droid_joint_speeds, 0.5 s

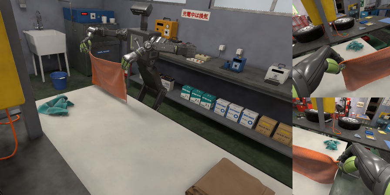R joints 59 80 -50 126 80 -49 53, 449 -230 1116, 9 50 -86, 99 4 13, 0, tips 17 37 122, 22 48 125, 5 43 123, -12 47 122, -28 84 110. L joints -43 95 49 131 74 -44 64, 432 241 1119, 15 -45 -88, -99 -3 -15, 0, tips 16 -38 124, 22 -51 126, 4 -49 126, -13 -47 122, -28 -49 109. Torso joints 475. Base. Camera 1199 1222 1549, -64 -61 -47, -72 69 8

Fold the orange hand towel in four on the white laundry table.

[-0.08, -0.26, -0.07, -0.29, -0.21, 0.13, -0.10, 1.00, 0.000, 0.000, 0.000, 0.000, 0.000, 0.000, 0.000, 0.000, 0.000, 0.000, 0.000, 0.000, 0.000, 0.000, 0.000, -0.22, 0.32, -0.10, -0.28, -0.32, 0.37, 0.22, 1.00, 0.000, 0.000, 0.000, 0.000, 0.000, 0.000, 0.000, 0.000, 0.000, 0.000, 0.000, 0.000, 0.000, 0.000, 0.000, 0.000, 0.000, 0.000, 0.000]
